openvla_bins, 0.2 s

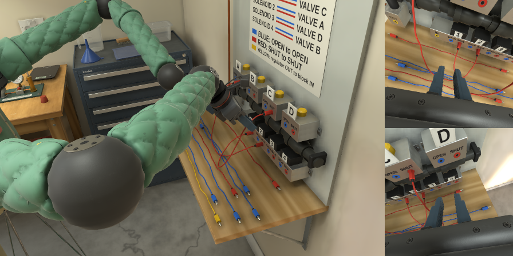R 171 -12 938, 69 54 49, 18 53 -83, 23. L 65 -70 1149, 65 47 60, 38 48 -79, 19. Base. Camera 757, -7 -84 -54

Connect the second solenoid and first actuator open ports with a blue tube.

120 150 115 128 152 144 54 111 117 144 125 102 113 45 128 128 128
